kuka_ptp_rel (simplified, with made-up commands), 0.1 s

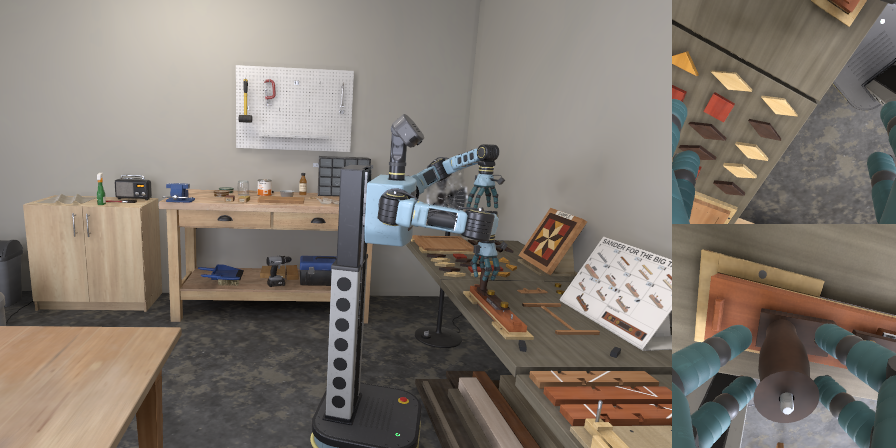R joints 85 8 -95 92 -98 86 -37, 413 48 106, 4 -3 -100, 53 -85 5, 37, tips 18 -27 131, 19 26 131, -19 26 131, -19 -26 131. L joints 121 63 -92 113 114 -107 100, 394 251 347, 0 -1 -100, -69 -73 0, 112, tips 18 65 131, 19 -66 131, -19 -65 132, -19 65 132. Torso joints 679. Base. Camera 236 -1767 660, -22 95 -21, 97 23 4

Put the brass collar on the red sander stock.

R: PTP_REL {A1 0.13, A2 0.01, A3 0.12, A4 0.07, A5 0.12, A6 0.14, A7 0.02}
R: GRIP(36.8)
